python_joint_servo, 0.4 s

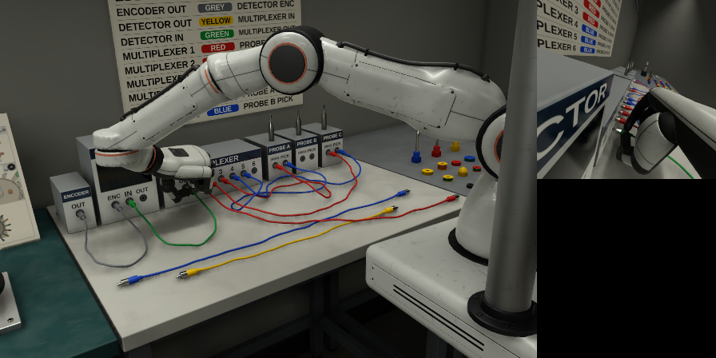R joints -42 65 54 -87 107 116, 719 289 38, 39 -24 -89, 4 -96 28, 0, tips 25 50 155, 26 77 157, 9 64 90, -14 61 80, -32 59 73. Torso joints 542. Base. Camera -387 652 482, 83 -43 -34, -47 -88 -4
arm.servo_j([-0.726, 1.140, 0.941, -1.513, 1.863, 2.020])
arm.gripper.move(0.000)
arm.move_thumb(0.025, 0.050, 0.155)
arm.move_index(0.026, 0.077, 0.157)
arm.move_middle(0.009, 0.064, 0.090)
arm.move_ring(-0.014, 0.061, 0.080)
arm.move_little(-0.032, 0.059, 0.073)
torso.move(0.542)
base.move(0.000, 0.000, 0.000)

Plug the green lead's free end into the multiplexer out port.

arm.servo_j([-0.719, 1.163, 0.895, -1.522, 1.868, 1.999])
arm.move_thumb(0.025, 0.054, 0.153)
arm.move_index(0.027, 0.073, 0.154)
arm.move_ring(-0.014, 0.060, 0.080)
arm.move_little(-0.031, 0.059, 0.073)
